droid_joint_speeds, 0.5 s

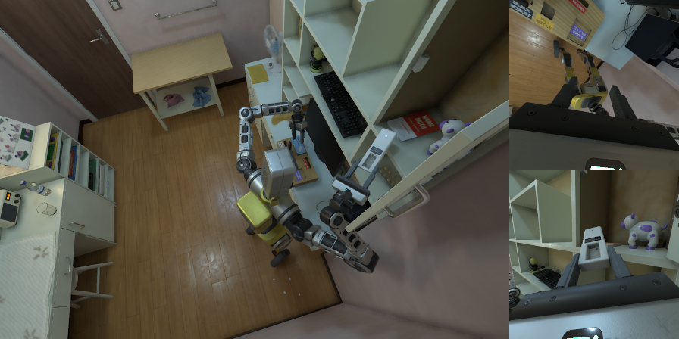R joints 148 59 -55 110 -106 80 31, 267 -241 900, 93 22 30, 15 -96 24, 50. L joints 117 52 -106 91 -44 92 39, 414 199 414, -26 -42 -87, 5 -90 43, 60. Torso joints 482. Base. Camera -207 -332 1632, 22 39 -89, 79 -61 -8

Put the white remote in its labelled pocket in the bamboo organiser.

[-0.25, 0.24, 0.23, 0.19, 0.78, -0.26, -0.22, 0.62, 0.14, -0.25, 0.11, -0.24, 0.77, 0.17, 0.62, 0.41, 0.002, 0.000, 0.000, 0.000]
